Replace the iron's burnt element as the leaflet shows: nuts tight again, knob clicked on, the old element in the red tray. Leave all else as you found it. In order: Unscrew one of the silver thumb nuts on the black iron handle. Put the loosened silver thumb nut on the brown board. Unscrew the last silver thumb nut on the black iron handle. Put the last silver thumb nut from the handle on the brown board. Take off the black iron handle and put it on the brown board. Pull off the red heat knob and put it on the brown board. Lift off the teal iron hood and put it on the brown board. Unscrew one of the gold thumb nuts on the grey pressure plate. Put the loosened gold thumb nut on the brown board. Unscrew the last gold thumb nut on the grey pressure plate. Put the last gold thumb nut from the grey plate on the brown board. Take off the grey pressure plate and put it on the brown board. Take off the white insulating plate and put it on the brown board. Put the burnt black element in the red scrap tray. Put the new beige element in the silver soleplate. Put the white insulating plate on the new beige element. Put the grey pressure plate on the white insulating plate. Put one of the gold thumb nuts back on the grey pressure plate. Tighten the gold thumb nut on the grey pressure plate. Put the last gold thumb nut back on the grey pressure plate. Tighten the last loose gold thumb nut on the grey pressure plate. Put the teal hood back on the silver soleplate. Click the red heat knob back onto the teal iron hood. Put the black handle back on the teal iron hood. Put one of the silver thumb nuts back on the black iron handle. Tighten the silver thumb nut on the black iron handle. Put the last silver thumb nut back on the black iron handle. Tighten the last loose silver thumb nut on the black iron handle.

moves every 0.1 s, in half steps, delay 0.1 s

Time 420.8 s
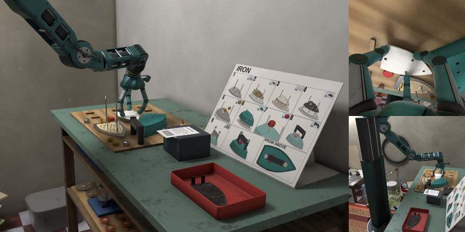C515 R461595630500600500538500407075t500446653i522513652m450529652e422533566

hold
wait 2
R500500500
R500488500e502482501
R500474500e502464501
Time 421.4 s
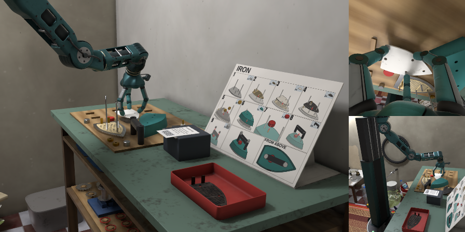C515 R461594630500600500538500407075t500446653i522513652m450529652e422533566

R500468500e502456501
R500476500e500468500
Re500484500
R500502500
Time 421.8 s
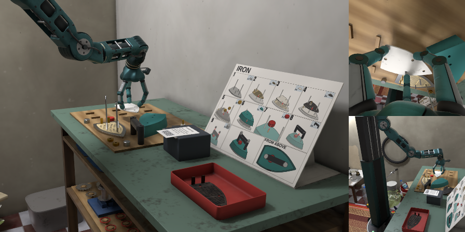C515 R461587630500600500538500407075t500446653i522513652m450529652e422526566

hold
hold
hold
R498488495
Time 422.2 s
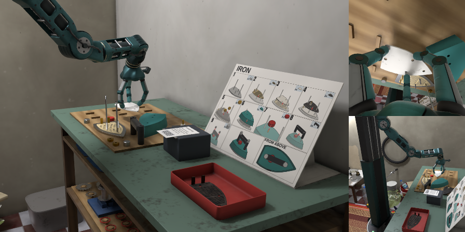C515 R461587630500600500538500407075t500446653i522513652m450529652e422525566

R497470492
R496460485
R493462477
R490464469
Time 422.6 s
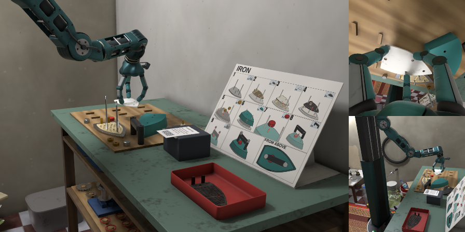C515 R460581628500600500538500407075t500446653i522513652m450529652e421527564

R487466466499500502500
R485468460
R485472456
R482474452
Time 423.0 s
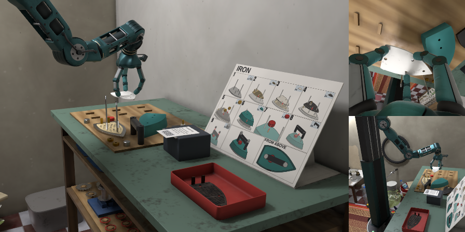C515 R458573621500600500538500407075t500446653i522513652m450529652e418531560

R481474450
R481476445
R480476443
R480482443
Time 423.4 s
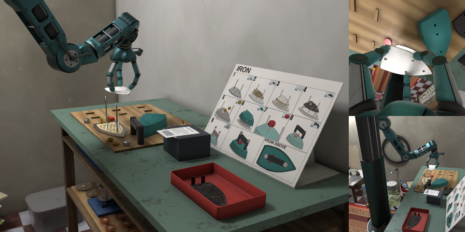C515 R454566611500600500537500407075t500446653i522513652m450529652e415535554

R481492445
R484506453
R488518464497502503500
R492532479
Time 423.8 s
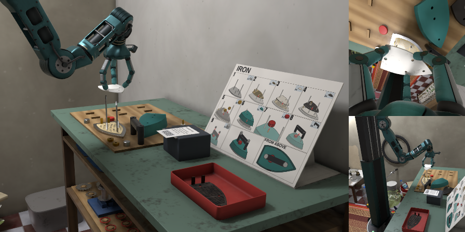C515 R450563600500600500537500407075t500446653i522513652m450529652e411538547

R496538489
R500530496
hold
R500506500
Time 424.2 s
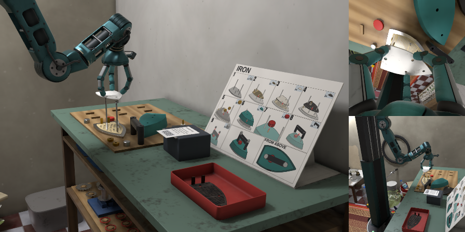C515 R448568597499600499537500407075t500446653i522513652m450529652e409540544

hold
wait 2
R500508500
R500510500
R500512500
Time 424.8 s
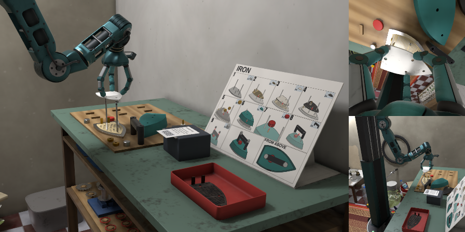C515 R448569597499600499537500407075t500446653i522513652m450529652e409540544

R500512500
R500512500
R498512499
R498514499
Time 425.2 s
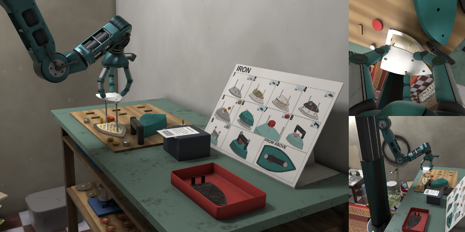C515 R448570597499600499537500407075t500446653i522513652m450529652e408540544

R500512500
R500510500
hold
R500506500
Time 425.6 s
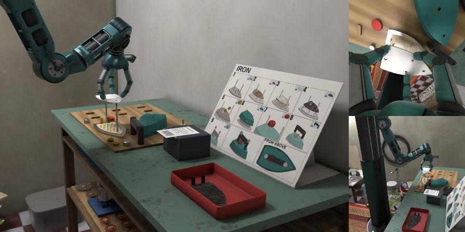C515 R448571597499600499537500407075t500446653i522513652m450529652e408541544

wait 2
R500524500
R500546500
R498560499
R500562500
